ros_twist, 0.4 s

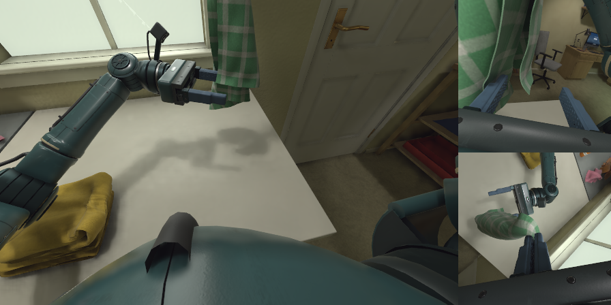R 507 -113 1290, 9 49 -87, 31 81 49, 2. L 457 -92 1032, -35 -93 -10, -94 35 1, 80. Base. Head -14 48. Camera 105 -19 1225, 64 -16 -75, -24 -97 0

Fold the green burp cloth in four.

right_twist: {linear: {x: 0.000, y: 0.000, z: 0.000}, angular: {x: 0.00, y: 0.00, z: 0.00}}
right_gripper: {position: 0.003}
left_twist: {linear: {x: 0.001, y: -0.005, z: 0.000}, angular: {x: 0.00, y: 0.00, z: 0.00}}
left_gripper: {position: 0.080}
cmd_vel: {linear: {x: 0.000, y: 0.000}, angular: {z: 0.000}}
head: {pan: 0.00, tilt: 0.00}
